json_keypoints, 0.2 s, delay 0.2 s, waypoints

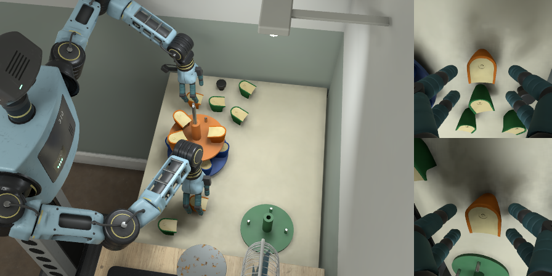R 468 40 51, 12 -20 -97, 8 98 -19, 61, tips 19 -39 131, 19 38 131, -19 39 131, -19 -38 131. L 381 447 82, 14 -1 -99, 5 100 0, 60, tips 19 38 131, 19 -38 131, -19 -39 131, -19 39 131. Base. Camera 671 -664 1537, -12 53 -84, 99 16 -4
{"right": {"points": [453.8, 64.4, 167.4, 464.7, 0.8, 58.3, 471.1, 80.2, 42.9], "thumb": [18.6, -39.0, 130.7], "index": [18.6, 38.4, 131.0], "middle": [-18.6, 38.6, 131.2], "ring": [-18.6, -38.3, 130.7]}, "left": {"points": [364.9, 448.2, 200.4, 383.2, 487.6, 81.5, 379.1, 407.2, 81.6], "thumb": [19.2, 38.3, 131.0], "index": [18.6, -38.3, 131.0], "middle": [-18.6, -38.8, 130.9], "ring": [-18.6, 38.6, 130.9]}, "base": [0.0, 0.0, 0.000]}

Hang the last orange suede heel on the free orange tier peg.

{"right": {"points": [452.7, 64.6, 153.7, 465.0, 0.4, 45.1, 471.5, 80.3, 29.3], "thumb": [18.6, -39.3, 130.7], "index": [18.6, 38.8, 131.0], "middle": [-18.6, 39.0, 131.2], "ring": [-18.6, -38.7, 130.8]}, "left": {"points": [365.1, 448.8, 200.5, 383.1, 487.8, 81.4, 379.1, 406.7, 81.9], "thumb": [19.1, 38.5, 131.0], "index": [18.6, -38.9, 131.1], "middle": [-18.6, -38.5, 130.9], "ring": [-18.6, 38.9, 130.9]}, "base": [-0.1, 0.2, 0.000]}
